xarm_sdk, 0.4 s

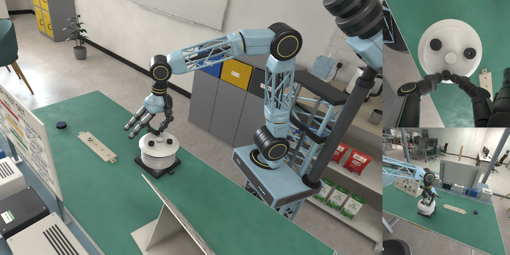R 597 -148 159, 0 0 -100, 100 10 0, 16, tips 0 -20 176, 30 125 157, 0 19 178, -30 125 157. Base. Camera 904 725 826, -39 -72 -57, -91 40 12
arm.set_servo_cartesian([596.5, -147.6, 158.8, 179.9, 0.0, 95.6])
arm.set_gripper_position(88)
arm.move_thumb(0.0, -20.1, 175.8)
arm.move_index(30.3, 124.8, 156.7)
arm.move_middle(0.0, 19.0, 177.7)
arm.move_ring(-30.3, 125.0, 156.7)
base.move(0.0, 0.0, 0.0)

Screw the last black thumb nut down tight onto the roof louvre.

arm.set_servo_cartesian([596.3, -148.0, 155.7, 179.8, -0.4, 56.5])
arm.set_gripper_position(91)
arm.move_thumb(0.0, -23.2, 175.8)
arm.move_index(30.3, 124.7, 157.0)
arm.move_middle(0.0, 17.0, 177.7)
arm.move_ring(-30.3, 125.0, 156.9)
